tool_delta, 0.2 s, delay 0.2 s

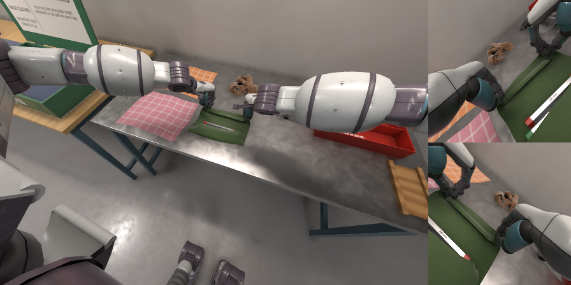R 158 544 491, 0 100 4, 8 -4 100, 0, tips 22 57 149, 31 68 153, 6 70 153. L -34 545 566, 2 100 2, -59 3 -81, 0, tips 21 -57 149, 29 -68 153, 6 -68 153. Base. Head 24 57. Camera 583, 0 84 54, 100 0 0

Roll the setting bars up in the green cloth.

R503486478500500500501t503519491i498485494m500494497 L505514478500500500500t504479490i500519492m501508497 B500500500 E500500
